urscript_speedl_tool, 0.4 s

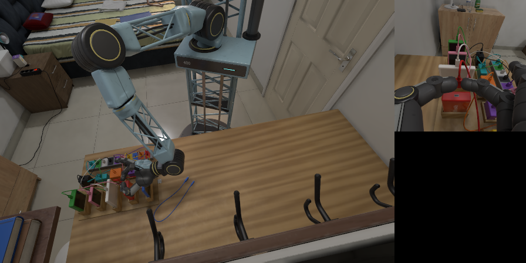R -372 803 311, -90 41 -13, -15 -3 99, 4, tips 0 -17 159, 30 95 176, 0 11 161, -30 95 176. Camera 1016, -3 81 58, 100 4 0

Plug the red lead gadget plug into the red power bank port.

speedl(in_tool([-0.007, -0.002, 0.003, 0.00, 0.00, 0.00]), a=5)
rq_move(255)
set_thumb([0.000, -0.020, 0.015])
set_index([0.000, -0.018, 0.005])
set_middle([0.000, 0.032, 0.033])
set_ring([0.000, -0.016, 0.009])
